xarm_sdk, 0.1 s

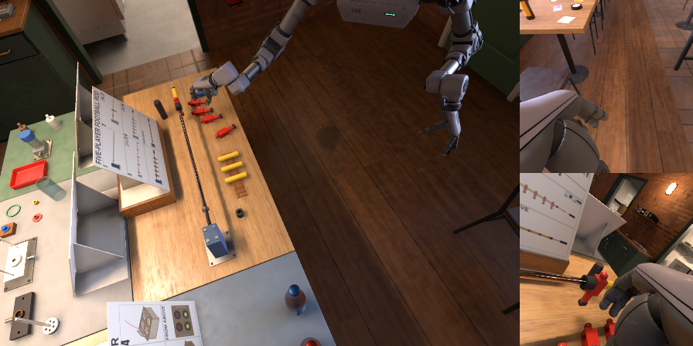R 453 -616 994, 5 -27 -96, 4 -96 27, 44, tips 15 17 124, 23 76 126, 5 76 125, -11 40 66, -27 38 60. L 301 345 915, 29 -42 -86, -35 -88 31, 96, tips 15 12 123, 26 -105 124, 5 -106 125, -16 -106 122, -40 -102 103. Base. Camera 1223 150 1873, -47 -33 -82, -42 90 -11
right.set_servo_cartesian([452.8, -615.7, 993.8, 164.4, -2.3, 2.8])
right.set_gripper_position(393)
right.move_thumb(14.6, 16.9, 124.3)
right.move_index(23.1, 76.3, 125.7)
right.move_middle(5.0, 76.2, 125.2)
right.move_ring(-11.3, 40.0, 66.0)
right.move_little(-27.1, 37.7, 59.6)
left.set_servo_cartesian([301.1, 345.4, 914.7, 160.0, -23.8, -13.4])
left.set_gripper_position(850)
left.move_thumb(15.0, 12.0, 123.1)
left.move_index(25.9, -105.5, 124.4)
left.move_middle(5.0, -106.2, 125.3)
left.move_ring(-16.1, -106.4, 121.7)
left.move_little(-39.7, -102.1, 103.2)
base.move(0.0, 0.0, 0.0)

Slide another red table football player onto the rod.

right.set_servo_cartesian([452.9, -589.6, 983.9, 165.8, -9.6, -2.9])
right.move_thumb(14.7, 16.9, 124.3)
right.move_index(23.2, 76.4, 125.6)
right.move_middle(5.0, 76.7, 125.1)
right.move_ring(-11.5, 40.6, 65.5)
right.move_little(-27.3, 37.7, 58.8)
left.set_servo_cartesian([301.1, 345.4, 914.8, 160.0, -23.8, -13.4])
left.move_thumb(15.0, 11.9, 123.1)
left.move_index(25.9, -105.4, 124.4)
base.move(0.1, 0.0, 0.0)
